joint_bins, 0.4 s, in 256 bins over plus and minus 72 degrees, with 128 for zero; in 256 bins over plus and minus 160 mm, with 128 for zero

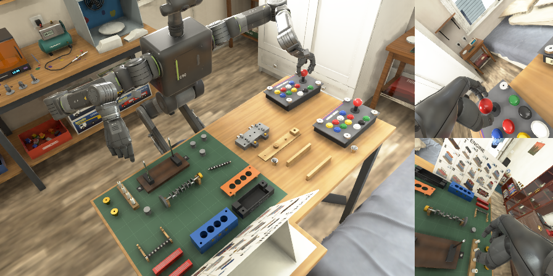R joints 115 100 -79 125 79 -86 40, 370 -460 993, 0 0 -100, 95 -30 0, 19, tips 14 23 124, 15 71 126, 6 43 74, -10 41 66, -22 39 60. L joints 124 77 -113 123 63 -107 118, 406 440 901, 1 0 -100, -21 -98 0, 39, tips 15 -20 125, 24 -73 126, 6 -74 126, -10 -40 66, -22 -39 59. Torso joints 197. Base. Camera 1123 -638 1735, -59 39 -70, 63 77 -10

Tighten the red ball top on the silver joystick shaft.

128 128 128 128 128 128 128 50 128 128 128 128 128 128 128 128 128 128 128 128 128 128 128 128 127 128 127 129 127 129 104 128 128 128 128 128 128 128 128 128 128 128 128 128 128 128 128 128 128 128
